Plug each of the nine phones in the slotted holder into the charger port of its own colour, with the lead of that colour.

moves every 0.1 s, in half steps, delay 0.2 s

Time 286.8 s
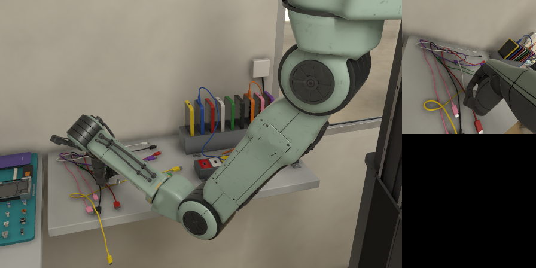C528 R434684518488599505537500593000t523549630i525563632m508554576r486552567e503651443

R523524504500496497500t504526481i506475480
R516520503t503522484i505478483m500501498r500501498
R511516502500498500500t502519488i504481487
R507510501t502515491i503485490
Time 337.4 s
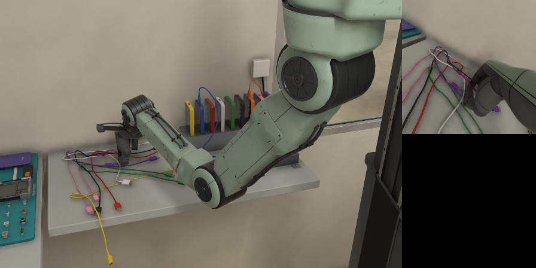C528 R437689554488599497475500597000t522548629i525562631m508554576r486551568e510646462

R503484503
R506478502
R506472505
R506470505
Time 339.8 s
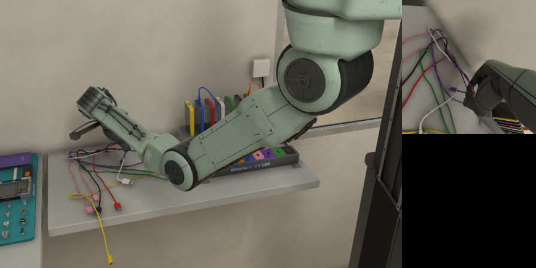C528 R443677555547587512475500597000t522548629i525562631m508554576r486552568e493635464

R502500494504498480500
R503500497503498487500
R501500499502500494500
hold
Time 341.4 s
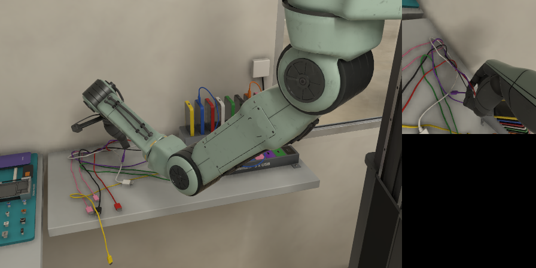C528 R442674553531595508475500597000t522548629i525562631m508554576r486552568e496638463

R496516499497500516500
R497514500498500509500
R499512499499500504500
R501510499500500503500
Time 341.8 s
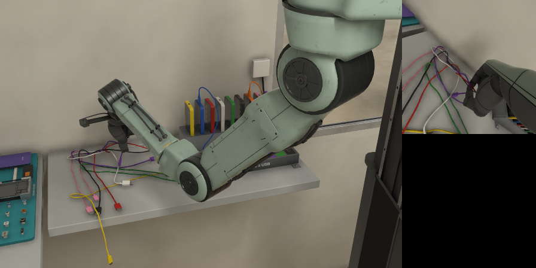C528 R440677552515599504475500597000t522548629i525562631m508554576r486552568e501642463

hold
hold
R499500499
hold
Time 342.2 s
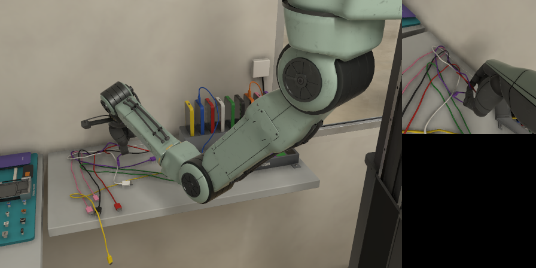C528 R440679552513599504475500597000t522548629i525562631m508554576r486552568e502642462

hold
hold
hold
hold
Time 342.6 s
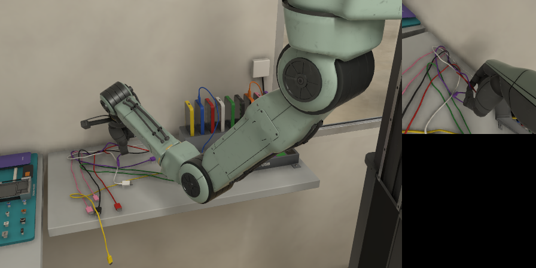C528 R440679552513599504475500597000t522548629i525562631m508554576r486552568e502642462

hold
hold
hold
Rt504522485i505480484m500500502r500499502
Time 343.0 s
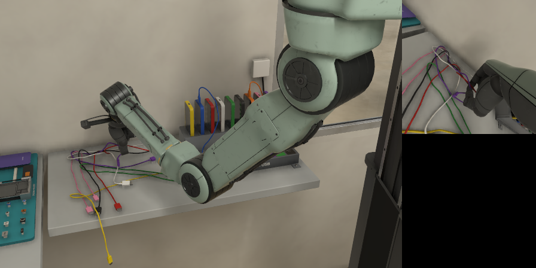C528 R440679552513599504475500597000t522548629i525562631m508554576r486552568e502642462

Rt501505495i501497495m500498509r500498506
R500498500t500491499i499512499m500499507r500496509
R500494500t500488500i498515500m500499510r500497508
R500490500t500486502i498515501r500499506
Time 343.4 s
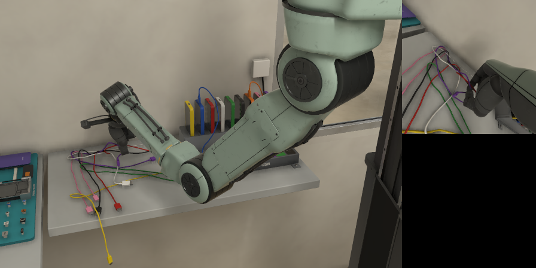C528 R440679552513599504475500597000t522548628i525563630m508553581r487550572e502642462

R501482501t500493501i499507501m500500506r500500504
R503474503500504503500t500499500i500501500
R506472505499512507500t500501500r500500501
R510476506499522510500i500498500
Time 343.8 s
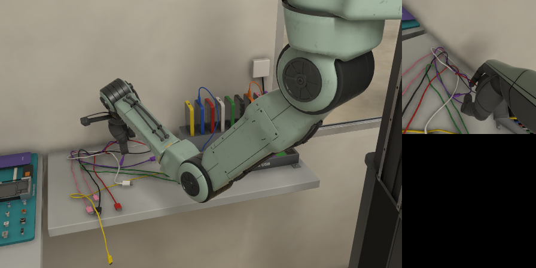C528 R440676552513599504475500597011t522535628i523578630m508552589r487548579e502642463

R517482507499534516500
R523488507499542523500
R524492506500542524500
R520496504501538520500
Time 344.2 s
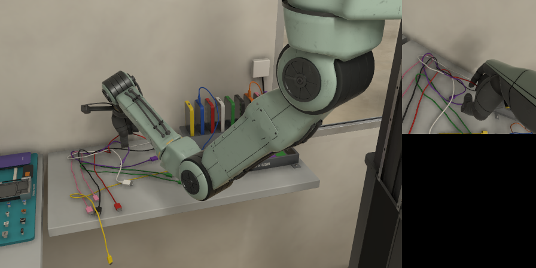C528 R442671554502600501496499600009t522536628i523576630m508552590r487548580e502641464

R514500502499528513500
R509498502499516507500
R503498503499508504500
hold
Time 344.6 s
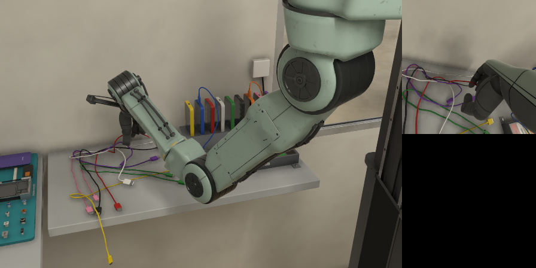C528 R446670554489599502521500598009t522536628i523576630m508552590r487548580e504643463

hold
hold
hold
hold
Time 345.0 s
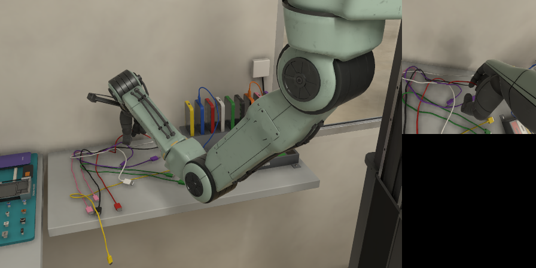C528 R446670555488599502523501597009t522536628i523576630m508552590r487548580e504643463

hold
Rt500502500i500497500
R500500500t500504500i500495500
hold
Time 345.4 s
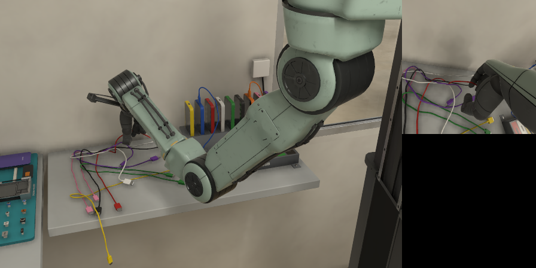C528 R446670555488599502523501597009t522536628i524576630m508552590r487548580e504643463

R500502500500498500500t500503500i500495500
Rt500502500i500495500
R500502500500498500500i500495500
R499504501t500503500i501495500
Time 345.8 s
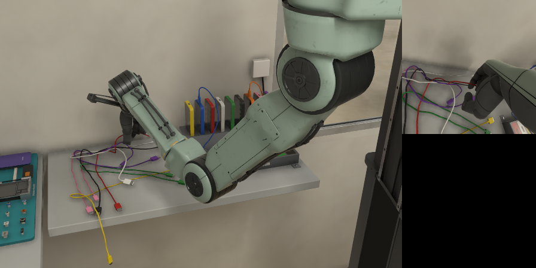C528 R446671555488599502522501597002t522540629i524571631m508552590r487548580e505643463

R497504503501498501500t500504500i501495500
R495504506501496501500t500504500i501495500
R491506510500496500500t500504500i500495499
R487510518500496500500t500504500i500495499
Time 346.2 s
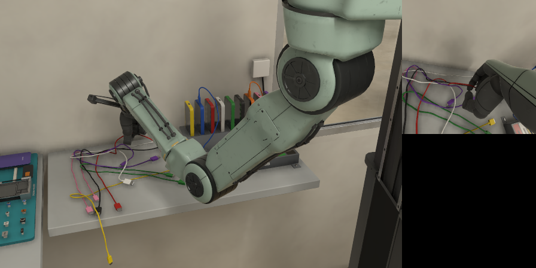C528 R445671555488599502521500598000t522543629i525564631m508552590r487548580e505643463

R482514524500496500500t500504500
R478520528500496500500t500505500
R475524534t500505499
R475530534501498499500t500506499
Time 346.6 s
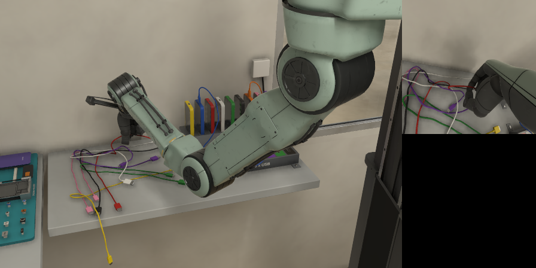C528 R442674560488599502518501598000t522546629i525561631m508552590r487548580e503641466

R479534532t501506499
R486534528501498501500t501506499
R494534522501496501500t501502498i501498498
R502530515501494501500t501504497i501495497m500500499r500500499
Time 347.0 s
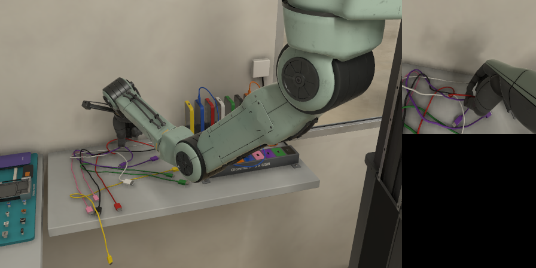C528 R437681567489599501516501599000t521548630i525562632m508552590r487548580e499635471

R510526509501494501500t502507495i502493495m500500496r500500496
R516520506501494501500t502510495i502491494
R516516503m500500496r500500496
R510508501500496500500m500500496r500500497
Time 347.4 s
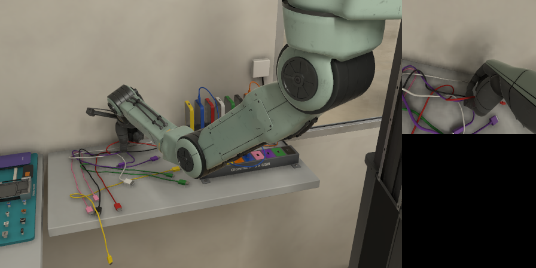C528 R438687570488599501512500599000t522549629i526562631m508553587r487548578e500633473

R506504500m500500496r500500497
Rm500500496r500500497
Rm500500496r500501497
Rm500500496r500501497
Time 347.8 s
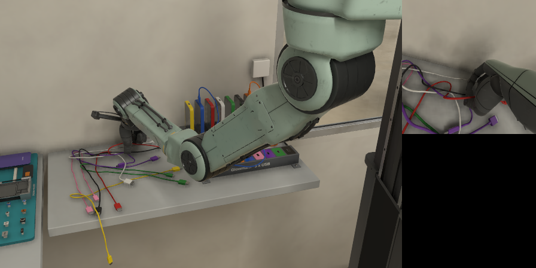C528 R440689571488599501509500600000t522549629i528562631m508553582r487548574e502635473

Rm500500496r500501497
Rm500501497r500501497
Rm500501498
Rr500501498
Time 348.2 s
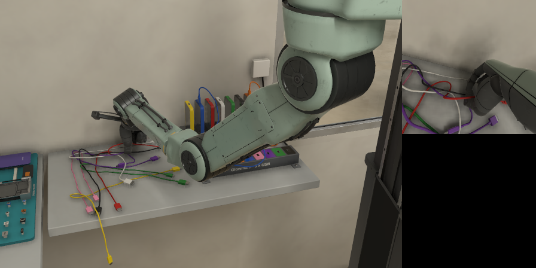C528 R440689571488599501509500600000t522549629i528562631m508553578r487550570e502635473

Rr500502499
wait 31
Rt501504497i499495496m500500501r500499501
Rt500490502i497508501m500499506r500498505
R501498499t499479503i496524503m500499510r500497509
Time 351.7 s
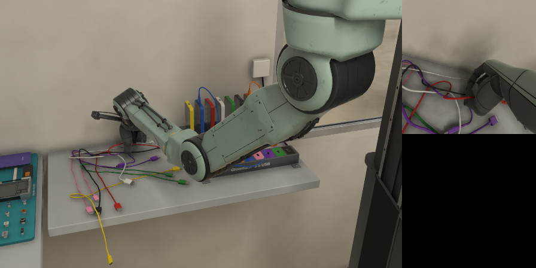C528 R440689571488599501509500600000t522549629i527562631m508554576r486552568e502635473

Rt498475504i495529503m500501509r500500508
R503500497t499479503m500500507r500499507
R503500497t500489500m500500505r500499504
R503498497
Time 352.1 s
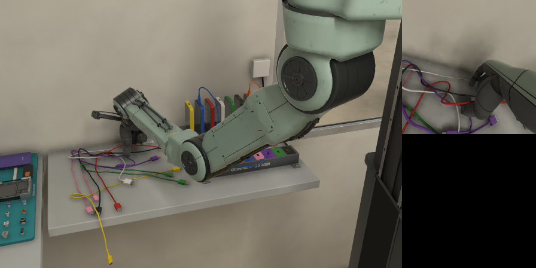C528 R440689571488599501509500600022t521528632i522586634m508553586r487550576e502635472

R503496497
R505496494
R505494491
R508490488
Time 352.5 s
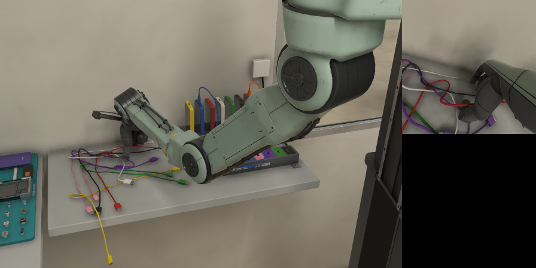C528 R441689570488599501510500600032t521521632i521592633m508553590r487548579e503636472

R509486484
R510484482
R509480484
R508472488
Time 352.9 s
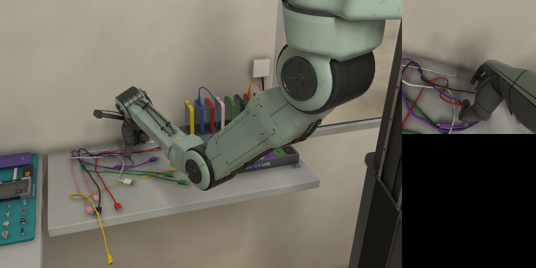C528 R443686567488599501510500600032t521521632i521592633m508553590r487548579e505639469

R508468491
R508460494
R507456495
R505460497
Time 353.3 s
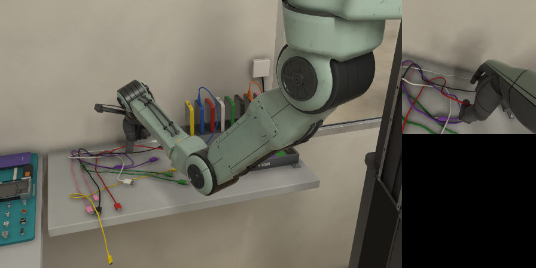C528 R445680564488599501510500600032t521521632i521592633m508553590r487548579e506641468

R504468498
R503478500
R501486499
hold
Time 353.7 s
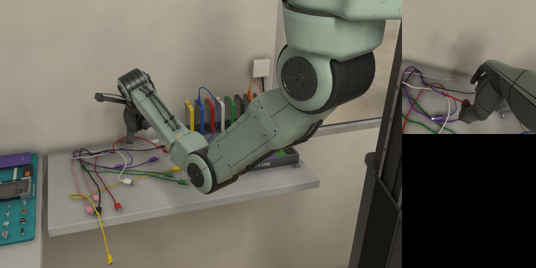C528 R446672564488599501510500600032t521521632i521592633m508553590r487548579e506640468

hold
hold
hold
hold
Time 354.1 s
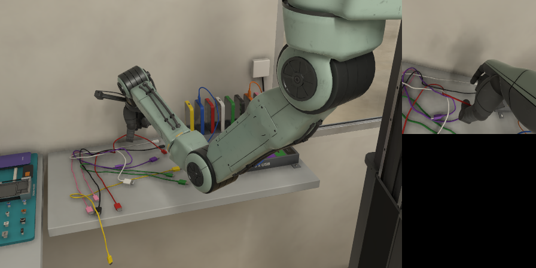C528 R446671563488599501510500600032t521521632i521592633m508553590r487548579e506640468

Rt501504497i501496497
R500498500t501505497i501495497
hold
R500498503500502500500i500497500
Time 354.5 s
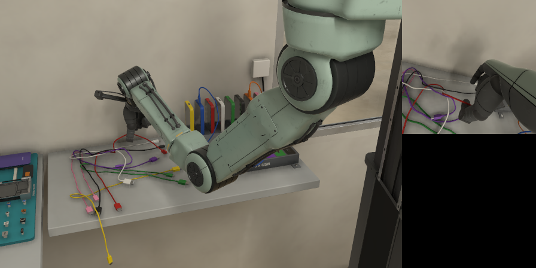C528 R446671564488599501510500600029t522523631i522590632m508553590r487548579e506640468

R500498503i501495500
R500498503500504500500i501495500
R498500506500506500500t500496501i501495500
R494502510501510501500i500495500
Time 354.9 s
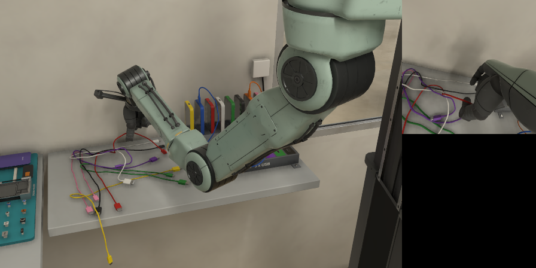C528 R446670564488599501511500599023t522526629i523584631m508553590r487548579e505640469

R491510516501516501500i500495500
R489516522500520500500i500495500
R486526525500524500500i501495500
R483532528500528500500i501495500
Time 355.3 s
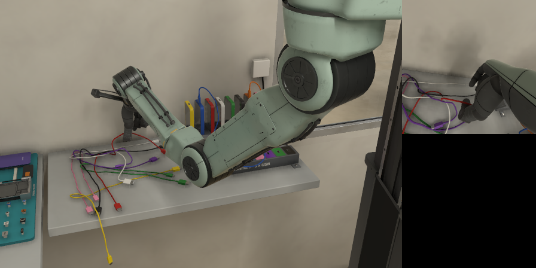C528 R444672567488599503521500598024t522522630i523578631m508553590r487548579e503637470

R486538525500528500500i501495500
R489540522501526499500i500495500
R491540513501522499500i500495500
R492536509501516501500i500495500
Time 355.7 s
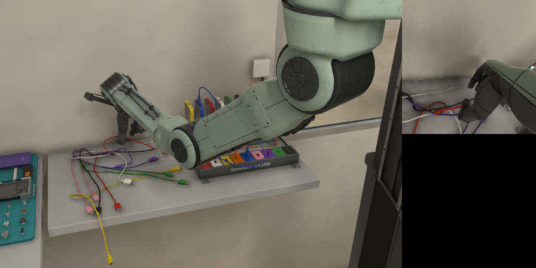C528 R441680573489599504540501592021t522522630i524572631m508553590r487548579e497629475

R496532504501512501500i501495500
R499524501500508500500i501495500
R500514500500504500500i501495500
R500508500i500495499
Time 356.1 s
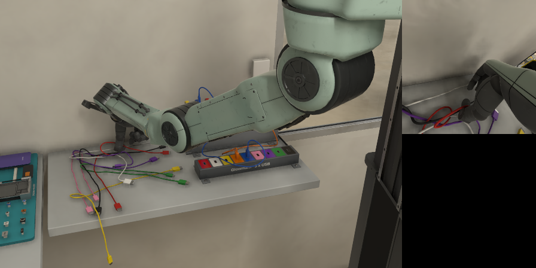C528 R440688575489599506551500586018t522522630i525566631m508553590r487548579e491620479

Ri500495499
Rt500502499i500499499m500500499
Rt500505498i501497498m500500497r500500498
Rt500503499i500498500m499500500r500500501
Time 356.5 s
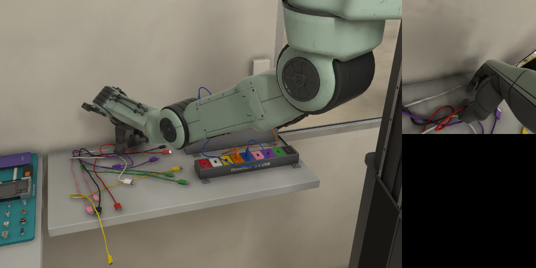C528 R440689575490599506552500586015t522522630i525560630m508553590r487548579e490618480

Rt500504499r500500501
Rt500505500
hold
Rt500505500i500500499
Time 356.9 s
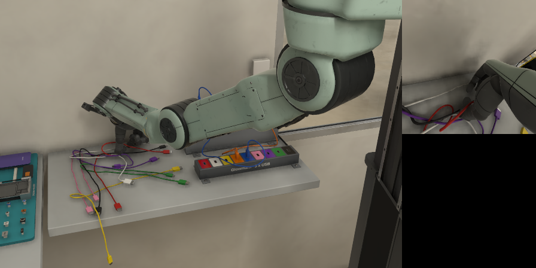C528 R440689575490599506552500586010t522527629i526559630m508553589r487548580e490619480

Rt500505500
Rt500505500
Rt500505500
Rt500505500
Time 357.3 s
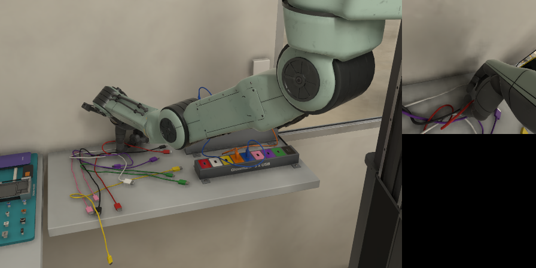C528 R440689575490599506552500586003t522533629i526559629m507553590r487548580e490619480

Rt500505500
Rt500506500
Rt500507500
Rt500507500
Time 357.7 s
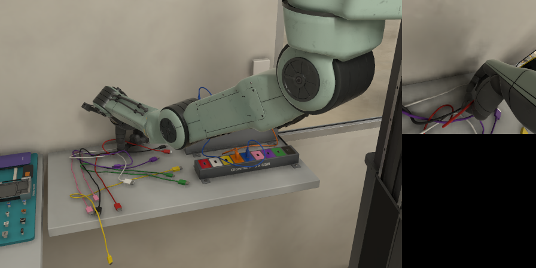C528 R440689575490599506552500586000t522539629i526559629m507553590r487548580e490619480

Rt500506499
Rt500506499
Rt500506499
Rt500506499
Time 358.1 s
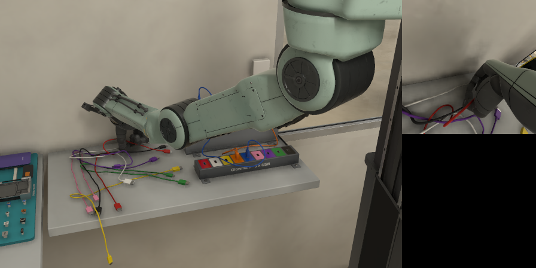C528 R440689575490599506552500586000t522545629i526560630m507553590r487548580e490619480

Rt500506499
Rt501506499
Rt501507499
Rt501503498i500499499
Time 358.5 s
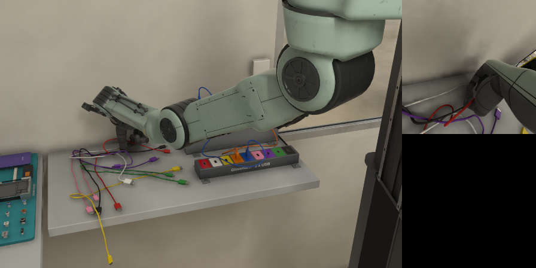C528 R440689575490599506552500586000t521547630i525562631m507553590r487548580e490619480

Rt501506496i501495497m500500498r500500498
Rt502508494i502492495m501500496r500500496
Rt502510494i502491495
Rm500500496r500500496
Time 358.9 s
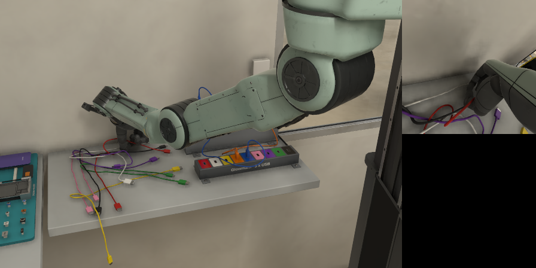C528 R440689575490599506552500586000t521548630i525562631m508553589r487548579e490619480

Rm500500496r500500497
Rm500500496r500500497
Rm500500496r500501497
Rm500500496r500501497
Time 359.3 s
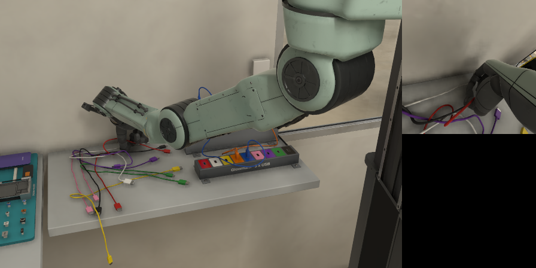C528 R440689575490599506552500586000t522549629i526562630m508553584r487548574e490619480

Rm500500496r500501497
Rm500500497r500501497
Rm500501497r500501497
Rr500501498
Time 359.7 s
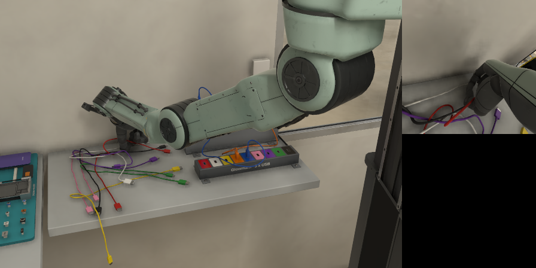C528 R440689575490599506552500586000t522549629i526562630m508553579r487550570e490619480

Rm500501498r500501498
Rr500501499
hold
hold
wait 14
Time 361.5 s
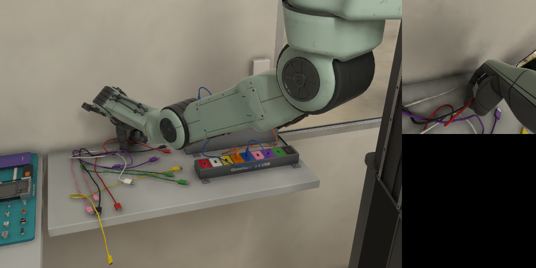C528 R440689575490599506552500586000t522549629i526562630m508554576r487551567e490619480

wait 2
R500498500
R500496500t501504497i500497497m500499502r500500502
R500494500t501491500i499511500m500499506r500498506
R501494499t501478501i498525501m500498512r500497509
R500492497t500476501i497527501m500500509r500499506
R500490497t499482499i496518500m500500507r500499507
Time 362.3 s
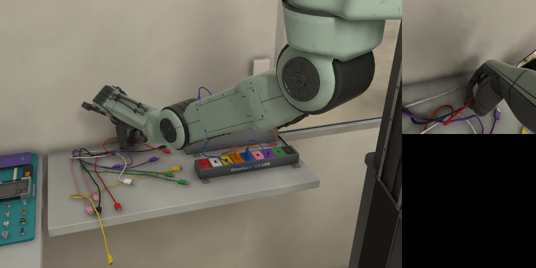C528 R440689575490599506552500586000t522548629i526563630m508553578r487551569e490619480

R498488496t499491499m500500504
R498490493t500497499
R494490489500498500500
R493492483500496500500
